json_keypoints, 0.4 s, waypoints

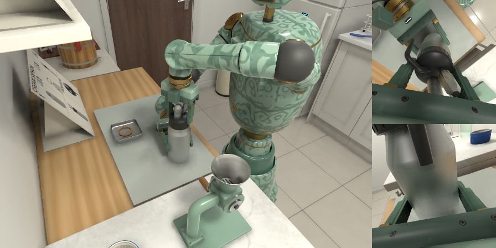R 473 224 73, -5 98 -18, 100 5 0, 78. L 472 221 203, 0 0 -100, -69 73 0, 68. Base. Camera 632 846 694, -22 -74 -63, -97 26 3
{"right": {"points": [479.0, 106.0, 94.4, 423.7, 221.3, 73.1, 521.7, 226.5, 72.9]}, "left": {"points": [472.4, 220.4, 322.7, 442.1, 252.6, 202.7, 502.7, 188.5, 202.6]}, "base": [0.0, 0.0, 0.000]}

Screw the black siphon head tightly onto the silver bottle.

{"right": {"points": [479.1, 105.9, 94.6, 428.8, 221.5, 73.5, 516.5, 226.2, 73.3]}, "left": {"points": [472.9, 219.8, 325.1, 447.4, 249.7, 205.2, 498.1, 190.1, 205.1]}}
